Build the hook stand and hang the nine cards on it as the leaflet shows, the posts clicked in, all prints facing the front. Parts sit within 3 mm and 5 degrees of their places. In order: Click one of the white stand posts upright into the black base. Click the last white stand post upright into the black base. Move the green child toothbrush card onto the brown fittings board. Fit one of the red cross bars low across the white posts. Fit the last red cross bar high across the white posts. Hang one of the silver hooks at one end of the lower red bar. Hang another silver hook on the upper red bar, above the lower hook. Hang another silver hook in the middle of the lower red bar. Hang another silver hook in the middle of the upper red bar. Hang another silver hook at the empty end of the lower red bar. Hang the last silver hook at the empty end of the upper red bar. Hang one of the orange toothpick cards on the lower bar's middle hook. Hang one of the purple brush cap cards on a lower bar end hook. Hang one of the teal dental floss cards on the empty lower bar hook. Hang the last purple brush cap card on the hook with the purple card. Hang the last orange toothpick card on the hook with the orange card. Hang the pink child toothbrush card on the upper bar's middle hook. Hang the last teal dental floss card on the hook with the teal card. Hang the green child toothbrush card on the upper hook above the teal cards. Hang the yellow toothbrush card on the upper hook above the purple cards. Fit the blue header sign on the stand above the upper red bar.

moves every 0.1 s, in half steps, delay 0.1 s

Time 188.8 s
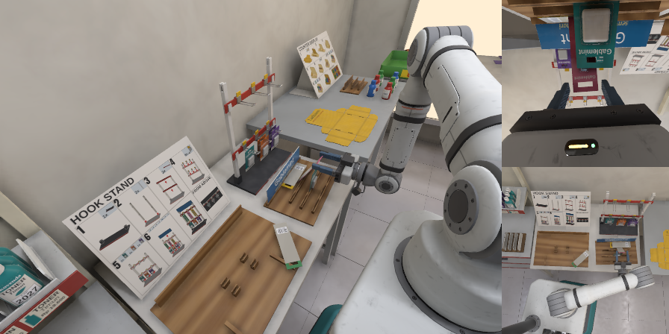C540 R546634419417502556444506417061e596540388

R500500500500500500497
R500500500498500501496
hold
R500500500500500500497
hold
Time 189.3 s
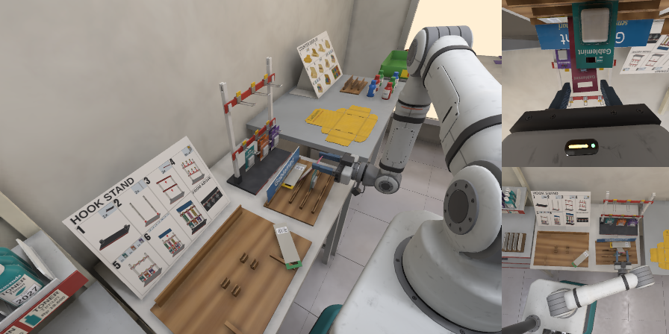C540 R546634419417502556444506417054e596540388

R500500500500500500497
hold
R500498500500500500497
hold
R500500500500500500497
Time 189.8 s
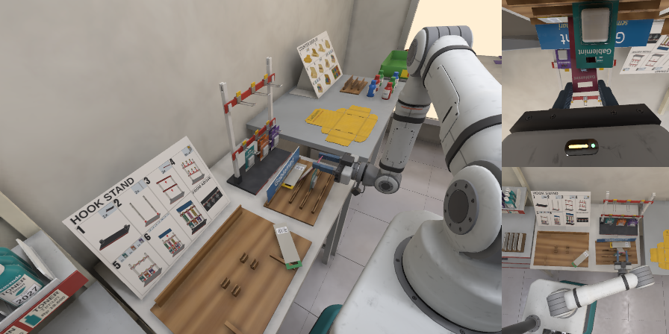C540 R546634420417502556444506417048e596540388

hold
R500500500500500500497
R500500500
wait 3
R503490498
R506478494
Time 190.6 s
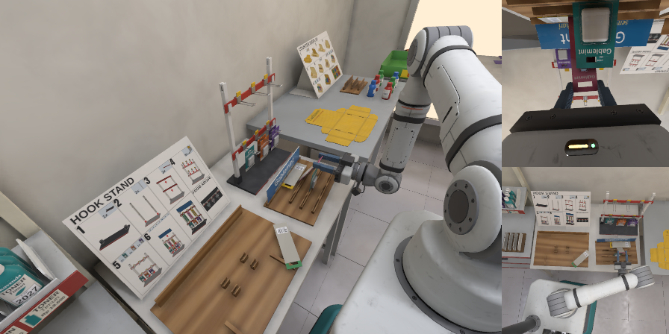C540 R546634420417502556444506417045e596540388

R507466493
R507458493
R502448496498500497500
R492440503494500494500
R474432515491502489500
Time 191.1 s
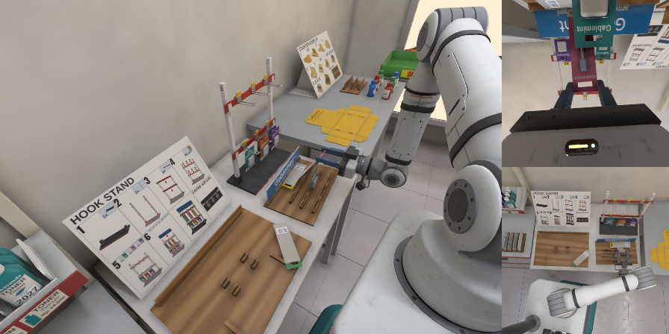C540 R548624418417503556444506417045e597530386

R456430528490502488500
R446428538489500486500
R442426543486500485500
R440426544486502485500
R440428544489502486500
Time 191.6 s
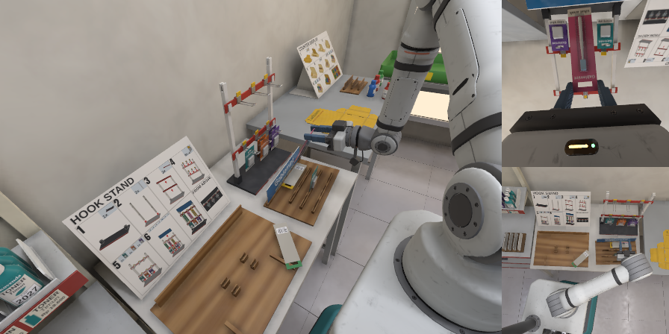C540 R536605426419519556444503417045e582503377

R441430545489502486500
R441434545489502486500
R442438543489502486500
R442444543490502488500
R446454542490500488500
